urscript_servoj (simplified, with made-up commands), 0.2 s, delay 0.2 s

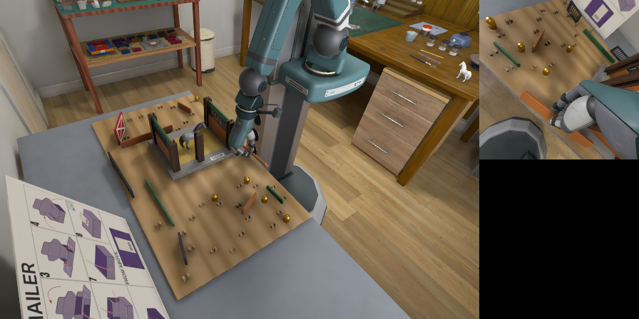R joints 80 28 130 13 7, 144 -361 42, 0 47 -88, 5 -88 -47, 0, tips 15 38 124, 24 53 126, 6 54 125. Torso joints 608. Base. Camera 651 -785 653, -56 43 -70, 56 83 6
servoj([1.3931, 0.4892, 2.2604, 0.2278, 0.1309])
rq_move(254)
set_thumb([0.015, 0.038, 0.124])
set_index([0.024, 0.053, 0.126])
set_middle([0.006, 0.054, 0.125])
set_torso([0.608])
set_base([0.000, 0.000, 0.0000])

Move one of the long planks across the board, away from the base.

servoj([1.1881, 0.4147, 2.2439, 0.2674, 0.2765])
rq_move(255)
set_thumb([0.018, 0.059, 0.116])
set_index([0.022, 0.042, 0.122])
set_middle([0.005, 0.044, 0.120])
